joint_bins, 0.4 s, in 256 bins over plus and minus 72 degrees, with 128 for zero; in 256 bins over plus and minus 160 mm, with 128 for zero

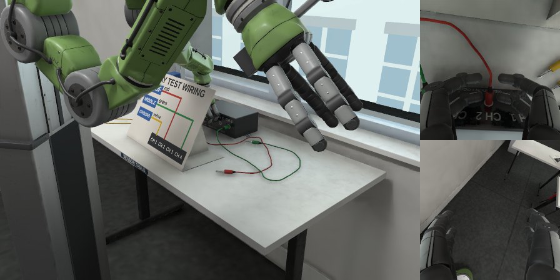R joints 23 -16 61 96 141 117 -143, 538 -389 462, 65 -28 -71, -22 -96 18, 126, tips 18 -74 147, 18 74 147, -18 74 147, -18 -74 147. L joints 80 21 26 19 23 -75 -96, 173 683 40, 4 6 -100, -80 60 0, 24, tips 18 20 131, 18 -20 130, -18 -20 131, -18 20 130. Torso joints 829. Base. Camera 467 -818 609, -16 91 -39, 98 18 0

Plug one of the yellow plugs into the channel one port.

128 128 128 128 128 128 128 255 128 128 128 128 128 128 128 128 128 128 128 128 129 111 150 136 134 114 130 47 128 128 128 128 128 128 128 128 128 128 128 128 128 128 128 128
